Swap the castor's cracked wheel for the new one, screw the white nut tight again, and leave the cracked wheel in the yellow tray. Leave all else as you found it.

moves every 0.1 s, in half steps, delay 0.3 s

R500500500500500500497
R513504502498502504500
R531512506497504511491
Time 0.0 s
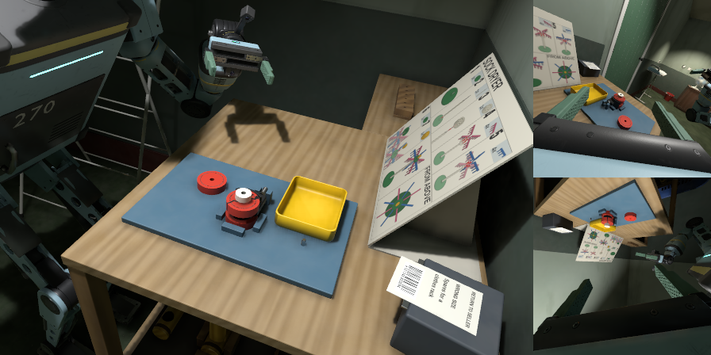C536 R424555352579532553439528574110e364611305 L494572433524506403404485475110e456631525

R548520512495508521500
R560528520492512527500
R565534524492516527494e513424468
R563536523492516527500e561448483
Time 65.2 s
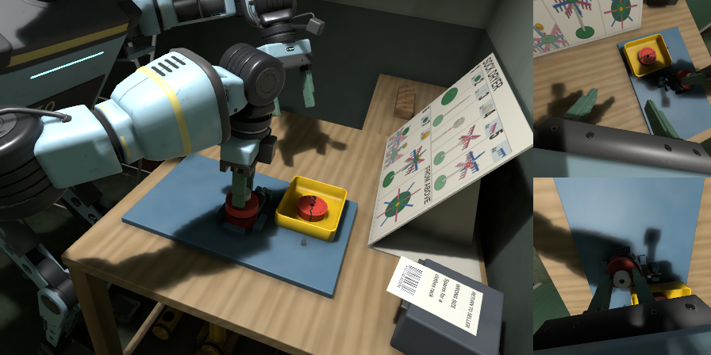C536 R498604376500600500516500599035e435564334 L521584423530587462421500439083e491552519

R500498500500392500500
R500498500500392500500
R500500500499392501500
R500500500499392501500
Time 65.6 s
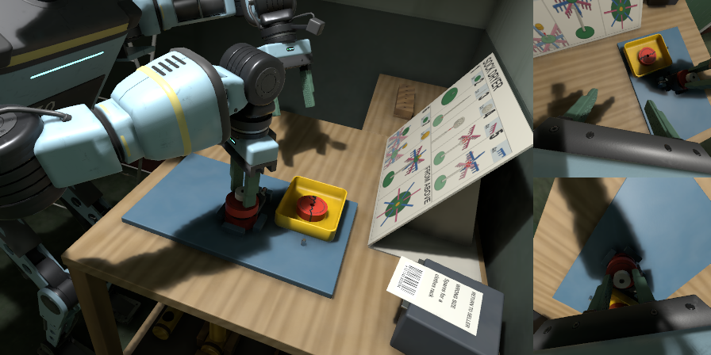C536 R498604376500600500440500580035e435564334 L521584423530587462421500439083e491552519

R500500500500392500500
R500500500501390501500
R500500500499392501500
R500500500499392501500
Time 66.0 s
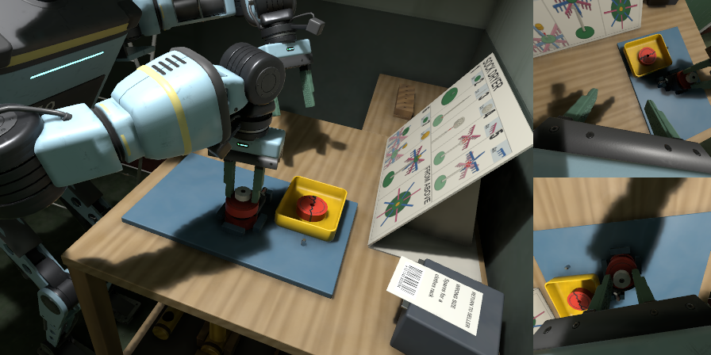C536 R498604376500600500401500513035e435563334 L521584423530587462421500439083e491552519

R500498500500392500500
R500498500500392500500
R500500500499392501500
R500500500499416501500
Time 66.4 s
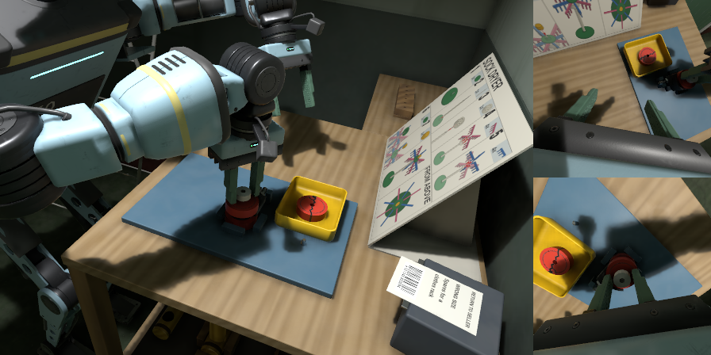C536 R498604376500600500422500437035e435563334 L521584423530587462421500439083e491552519

R500500500500458500500
hold
hold
R500500500500500500465
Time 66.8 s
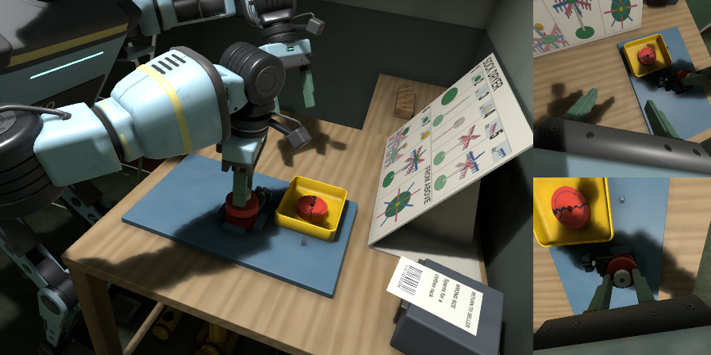C536 R498604376500600500485500401035e435563334 L521584423530587462421500439083e491552519

hold
hold
hold
hold
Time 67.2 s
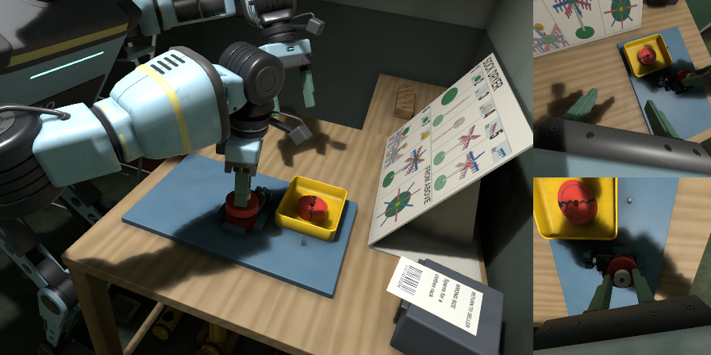C536 R498604376501600500490500400034e435563333 L521584423530587462421500439083e491552519

hold
R500500500500546500500
R500500500500590500500
R500500500500606500500
R500500500500608500500
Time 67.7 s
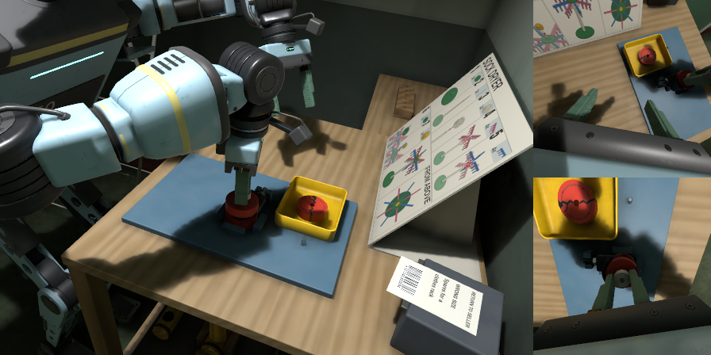C536 R498604376501600500487500401026e435563333 L521584423530587462421500439083e491552519

R500500500501610499500
R500500500501610499500
R500500500500608500500
R500500500500608500500
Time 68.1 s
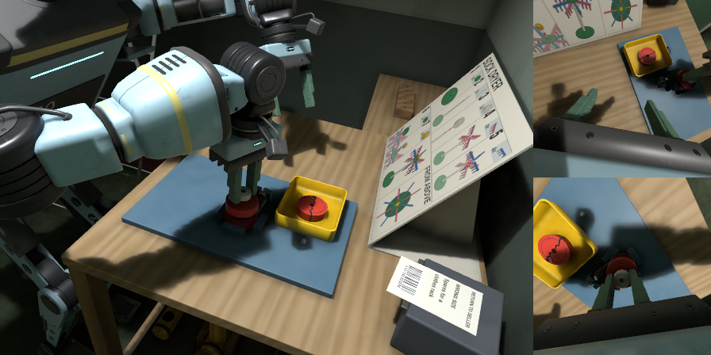C536 R498604376500600500420500440026e435564334 L521584423530587462421500439083e491552519

R500500500500608500500e500494500
R500500500501608499500
R500500500500608497500
R500500500499610499500
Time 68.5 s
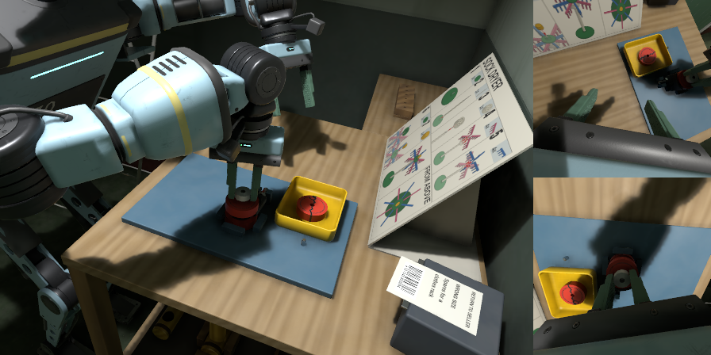C536 R498604376500600500401500516026e435564334 L521584423530587462421500439083e491552519

R500500500500610500500
R500500500501608499500
R500500500501608499500
R500500500500610500500
